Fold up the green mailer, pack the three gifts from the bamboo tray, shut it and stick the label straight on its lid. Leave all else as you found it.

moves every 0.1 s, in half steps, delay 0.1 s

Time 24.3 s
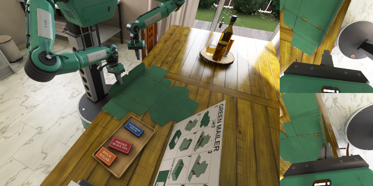C545 R472663432524596482423530557003e413583366 L500654490517598487407520530000e563573548

Le511444447
Le508440443
Le503446446
hold
hold
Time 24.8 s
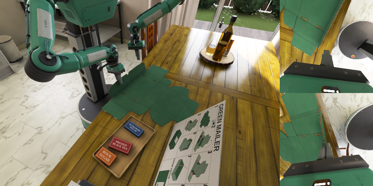C545 R472663432524596482423530557003e413583366 L501654489517598487407521529000e565559534

hold
L505530493490492492500e493550519
L512560483482482485500e481604540
L519572483478478479500e475616546
L521564482477478481500e470600547
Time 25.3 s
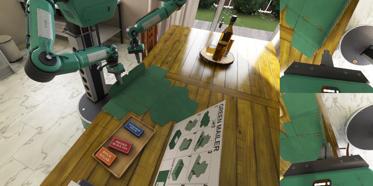C545 R472663432524596482423530557003e413583366 L502662487525595481406529520000e563569537

L534534476476470496500e482560568
L548504468474462514500
L550486456475456529500
R497502501500500500500 L540480442476450536500
L521480431483446541500e502494507
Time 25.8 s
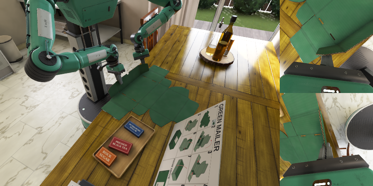C545 R472663432524595482424530558003e413583366 L512667478525592470404520482000e560581553

L501486428493446542500
L478490430503446537500
L458496440511446529500
L446502455514452520500e478538426
L444506471515458512500
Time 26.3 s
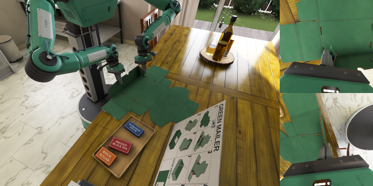C545 R472663432524595482424530557003e413583366 L509665461508597479424493435000e558585546

L447508489515466505500
L457508501510476502500
L505498508496486501500
L557488514480494501500
L574488536472498496500e526470603
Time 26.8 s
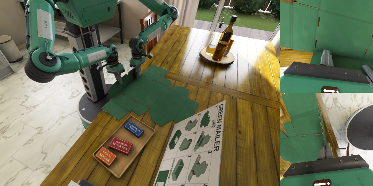C545 R472663432524595482423530556003e414583366 L503666459508599486442493419000e553592536

L567490554472498490500
L567482556481500499500
L571470549489504513500
L576464543492506521500e516426595
L577464541492506523500e510424584
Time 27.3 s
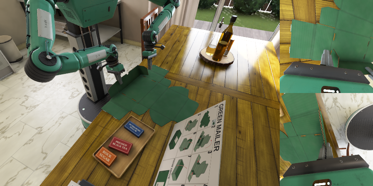C545 R472663432524595482423530557003e413583366 L522661471504595468442477422000e558582565

L576470543492504523500
R500502500502500501500 L577478545492504521500
R498498499505500498500 L577490545492506521500
R497494497508500495500 L580498544492506523500
R495490496512500491500 L580502544494506523500
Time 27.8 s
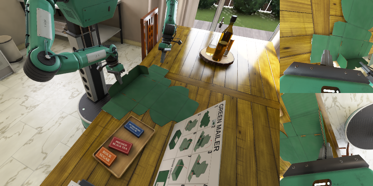C545 R472663432525596484424529557003e413582366 L543656483483591462445460427000e558566586

R495488496512500491500 L574500542492504521500
L544498526495504513500
R498498499 L512498509498502506500
R498500499503500499500
hold
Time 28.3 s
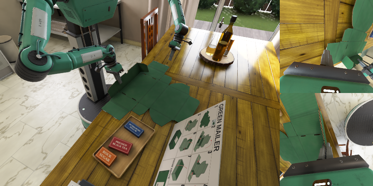C545 R471661431528595489425529559003e407581364 L556656490470586459450449430000e556564593

hold
hold
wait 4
L495530496494500504500
L494560494486500510500
L491574495483500513500
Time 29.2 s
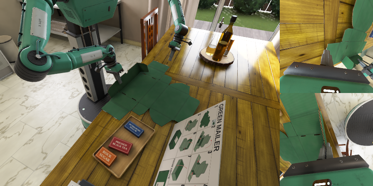C545 R471661431529595489425529559003e407581364 L556658490470585458450448431000e556565592

L492568493483500511500e492550480
L483540481486500508500
L476506468492500505500
L477470470
L482446479501500498500
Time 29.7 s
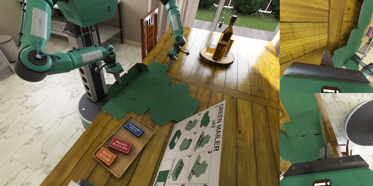C545 R471661431528595489425529559003e407581364 L553671485461576447456435439000e554576588

L485434484503500497500
L483432483
L481426476
L476420468e514466492
L465418455
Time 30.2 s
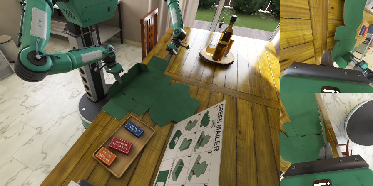C545 R471661431529595489425529559003e406581364 L549655480463577448455436438000e556569590

L464430453500500500510
L487474478
L516518510500500500512
L533542527
L535544528500500500513
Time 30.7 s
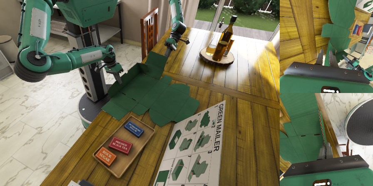C545 R471661431529595489425530559003e406581364 L545645473463577449455436437020e559565587

L538542514
L540540502500500500513
L542542496
L537538486501500498507e506520466
L508522454506500494500e517508440
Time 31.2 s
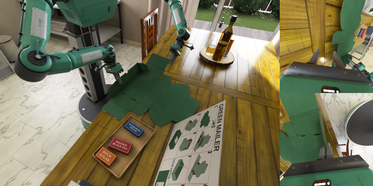C545 R471661431529595489425529559003e406581364 L556657476462577448455436438046e558571585

L478504420515500488507
L463496402518498485500
R498500499 L464494406517498487500
L476494442512500491500
L490496481
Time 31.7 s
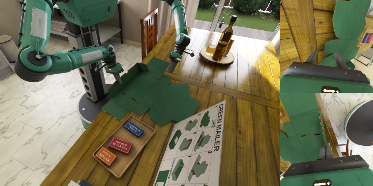C545 R471661431528595489425529559003e407581364 L553659457469585458450448431060e563571563

hold
hold
hold
hold
L493530491e497516478
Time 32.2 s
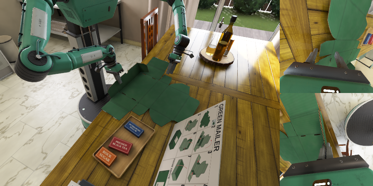C545 R471661431528595489425529559003e407581364 L551659455471587460449450430060e563570560

L485558482e492534463
L478544477e494526464
L480512478500502500490
R499504502497500501500 L484486479506500496500
R502508505494500504500 L485474482512500490489
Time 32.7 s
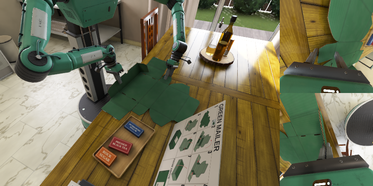C545 R471661431528595489425529559003e407581364 L548668450470587460449450430051e562575554

R506508506492498504500 L478466477520500486500
R507506509493498502500 L470466470523500483494
R502504505497498501500 L465470462523500483500
R499502502500498500500 L461478454520500486500
L459492449e488492417
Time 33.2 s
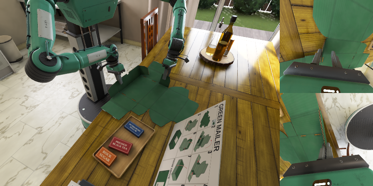C545 R472663432523596482424529557003e413583366 L543660443482595475443470423034e564566539

L460506447503500497500e484506433
L465522455e480522444
L469534461
L476540472
L485536484
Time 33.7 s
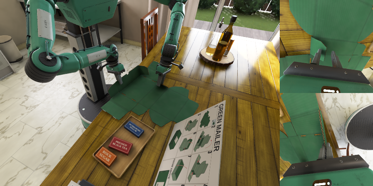C545 R472663432524596482423530557003e413583366 L534664430486597481442476422034e560569522

L498502499
L511466517
L523452532
L528462540503500503497e519472537
L529488536515504516500
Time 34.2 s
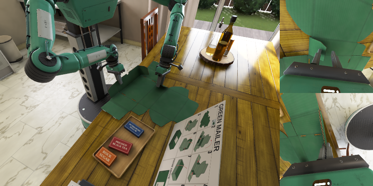C545 R472663432524596482423530557003e413583366 L534662431486597480442476422034e560568524

L528512527529510532500
L527524520534512540500
L523524519534512542497
L523520519532512539500
L523516519531512537500
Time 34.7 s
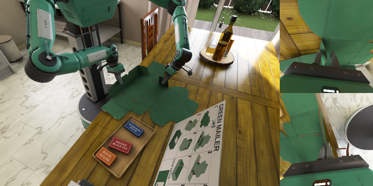C545 R472663432523596482423529557003e413583366 L542665438459591505443479421028e557574519

L514510514522508523500
L502502507508502507472
L501498504
hold
hold
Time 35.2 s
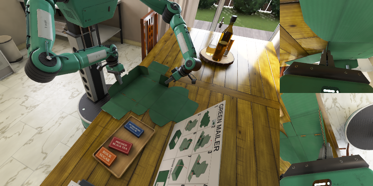C545 R472663432523596482423529557003e413583366 L546667441444580521442481421003e550580509

L498498499500500500500
hold
hold
R499498502500500500500
hold
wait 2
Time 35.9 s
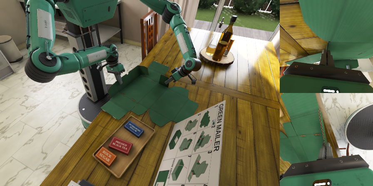C545 R472663432523596482424529557003e413583366 L546667441445580522441481421002e550580508

R499498502500500500523
hold
L497498501
hold
hold
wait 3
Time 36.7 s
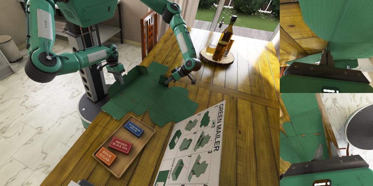C545 R472663432523596482424529557026e413583366 L546667441445580521442481421002e550580508

R497498501
R492468505
R481428510502500501488
R455436494506512500500 L496492505493500489500
R429478468508528496486e411480474 L491486507482502474500
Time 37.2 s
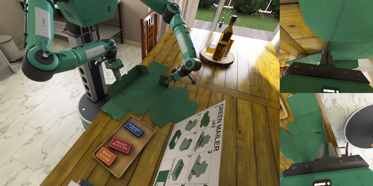C545 R469654433523596483424528559014e412580365 L546667441445581521442481421002e550580508

R412504451508538495500e380484478 L490480511476502468500
R408510449508538495500e368484484 L488478510476502468500
R435508463506528496500e405486493 L488480510474502465500
R471504485e461492496 L486484510474502465500
L487488512474500465500
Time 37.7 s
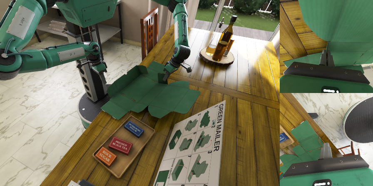C545 R449654422522596484445526579000e385576360 L542662443472596502435483426002e560570525

R504498501500500500500 L489488513474500467500
L490488509481500476500
L492494505
L497498501
R499500502
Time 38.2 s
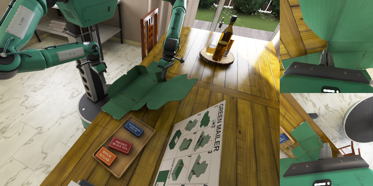C545 R449654422522596484445526579000e384576360 L540660445491599487432484428002e564564533

hold
hold
hold
L501498503
hold
L501500503
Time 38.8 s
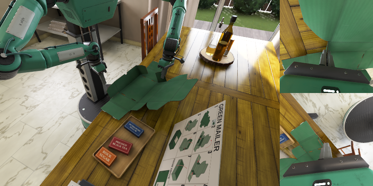C545 R449654422522596484445526579000e384576360 L540660445490599488433484428002e564564533

L501500503
hold
R503506499499502497500
R512532491496510488500
R521558484493518478500
R525566479492522476500
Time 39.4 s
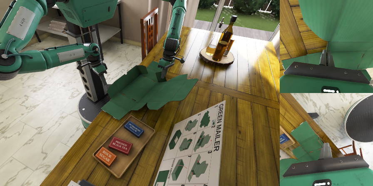C545 R451657421525595482449529581000e383578361 L540660445490599488433484428002e564564534

R530554477496524477500
R536524471510530478500e490506505
R546494468526536482500
R560480471537544486500
R569478485544550490500 L499500502499502497500
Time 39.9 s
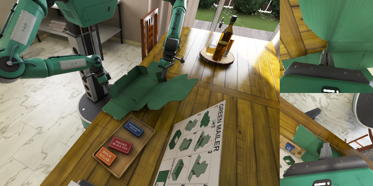C545 R460668414538590478478532592000e380583364 L541660445490599487433484427002e564564534

R570478506546554497500
R564484528542554507500
R556490546533554514500e574530512 L497498503
R543498558525554520500e584538522
R524502562514548520500e574544529
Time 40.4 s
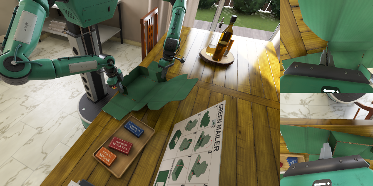C545 R477664416530595496527496596000e390586365 L541660445491599487432484428002e564564534

R505508562506540517500e560544533
R491510554500532513500
R488506532497522508500
R498494482503510492500
R501488439508504479500
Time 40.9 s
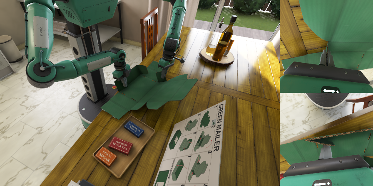C545 R480666430515599494559496581000e404597372 L541660445491599488432484428002e564564533

R483490419504502472500
R470490419501502473530
R481480417512498485500e421440471
R502472411525494496540e452428468
R516468408530494500532
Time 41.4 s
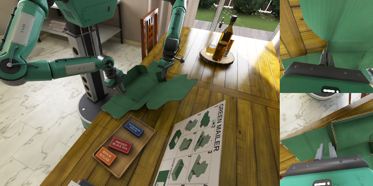C545 R476662410533594500558480579028e381586365 L540660445491599487432485428002e564564534

R527474414532494501500
R550486427532492501500
R571498441530492500500
R584504450529494502500
R577504458527494501500
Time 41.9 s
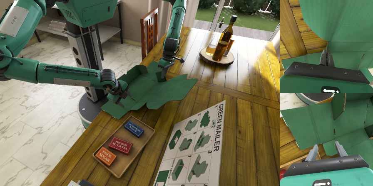C545 R487658388532591528554458573060e382577361 L540660445491599488432485428002e564564534

R544500478
hold
R496498505500500500500
R496498505
hold
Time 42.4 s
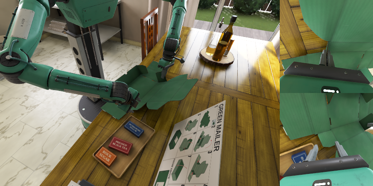C545 R497659382530586540552450569060e392581362 L540660445491599487432484428002e564564534

R502508505
R509536516
R515554529
R518536532e532518512
R512500532497500501490
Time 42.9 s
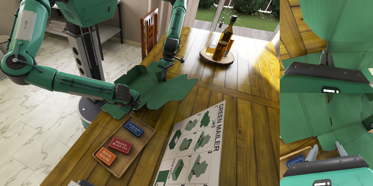C545 R499666385530586540552450569060e395585364 L540660445490599487432484428002e564564534

R490464535492500505500
R478444549486500510489
R485450554480500514500
R501464556477500515494
R524474551477500515500
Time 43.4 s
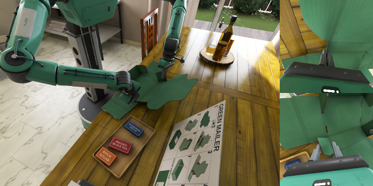C545 R497659395524592531556461573040e397579362 L541660445491599488432485428002e564564534

R538480548483500513500
R544492548491500507500
R545504546
R546518538e559516524
R544526526500500500500
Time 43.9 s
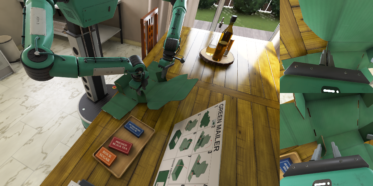C545 R507656408515597519559476577034e414580365 L541660445490599487433484428002e564564534

R537528516
R521520508
R496496501
R470474493
R456464482
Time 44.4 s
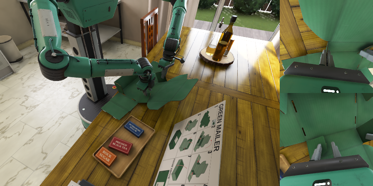C545 R514661411514597519559476577034e422583369 L541660445490599487432484428002e564564534

R448460473
R450442469500498500500
R452432474498486499497e456458474
R452452491494460500500e473460480
R452480508490436498496e489474490 L496498505495500492500
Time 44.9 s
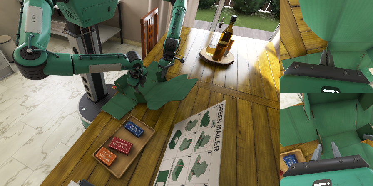C545 R502648405514597519555476580033e409575362 L541660445491599487432484428002e564564534

R455492513487428500500e496480492 L489496513482500472500
R457492514485428499500 L481492518470500455500
R456492516486426497500 L474490520463500450500
R456494516488424498495 L473494522463500450500
R455496513487426500500 L473500522462500448500
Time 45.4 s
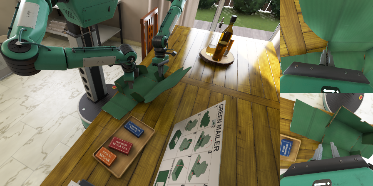C545 R490645407505599514495486599029e406569359 L537659448516594469429489430002e565565540

R455494513485426499500e499480496 L474504520462500446500e476578519
R455494513485424499500e500478494 L476508519462500446500e471580511
R460496517488428498496e501482496 L477508517466500454500e468574505
R471508534492444499500 L483506511479500471500
R484516545494462500500 L494500504
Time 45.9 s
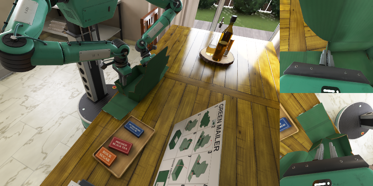C545 R478644411500600503433498574020e405564358 L530660453552562441426499433002e558584546

R495512532496480501500
hold
R499498502
hold
hold
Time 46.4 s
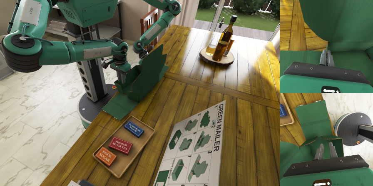C545 R476646417500600500420500560020e409566359 L529660454555558440426500433002e557586546

R498502499
R498520489500498500500
R499538478500496500500
R513536475
R532526477
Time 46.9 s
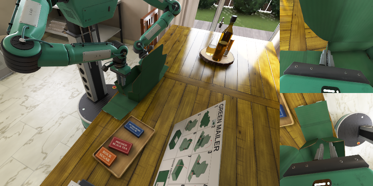C545 R476650415500600500419500559020e407567359 L529660454555558440426500433002e557586546

R540522483
R538526488
R527522501
R513516511
R505512510
